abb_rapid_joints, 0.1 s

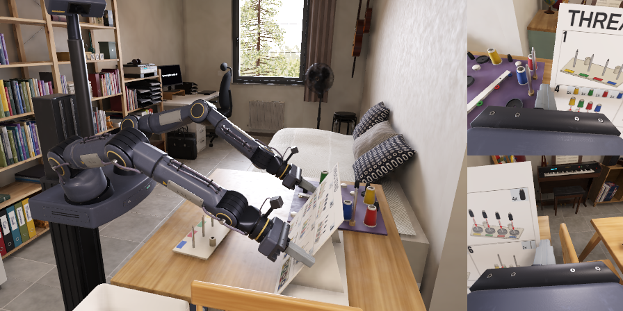R joints 17 68 6 42 -3 7 -27, 843 -360 980, 87 -2 -50, -2 -100 2, 0. L joints -10 77 1 44 -95 22 82, 844 76 975, 86 4 -50, 4 -100 -2, 0. Torso joints 576. Base. Camera 846 -1060 1465, -25 92 -31, 97 26 0
T_ROB_R: MoveAbsJ [16.9,67.8,6.0,42.4,-3.1,7.1,-26.6], vmax, fine, tool0;
T_ROB_R: g_MoveTo 0.0;
T_ROB_L: MoveAbsJ [-10.4,76.8,1.5,43.7,-94.7,22.4,81.6], vmax, fine, tool0;
T_ROB_L: g_MoveTo 0.0;
Set_torso [575.6];
Set_base [0.0,0.0,0.0];

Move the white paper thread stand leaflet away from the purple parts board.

T_ROB_R: MoveAbsJ [16.5,65.5,7.1,43.3,-3.1,9.4,-26.9], vmax, fine, tool0;
T_ROB_R: g_MoveTo 0.3;
T_ROB_L: MoveAbsJ [-11.4,74.8,3.9,44.4,-91.1,22.7,76.5], vmax, fine, tool0;
T_ROB_L: g_MoveTo 0.2;
Set_base [-0.1,0.1,0.0];
